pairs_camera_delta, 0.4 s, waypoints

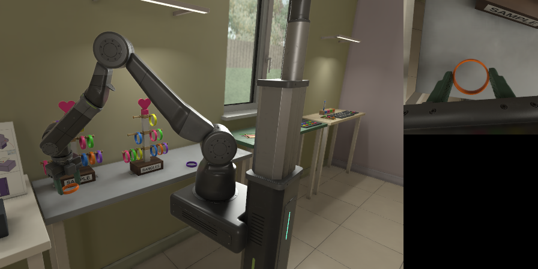R -514 201 942, -6 89 45, 52 -36 78, 60. Base. Camera 522, 3 -96 -27

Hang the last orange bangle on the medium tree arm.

position x=+50 y=-59 z=+63 rotation rx=+13.9 ry=+1.5 rz=-23.2 grip=-4 | base forward=+0 left=+0 turn_left=+0.0
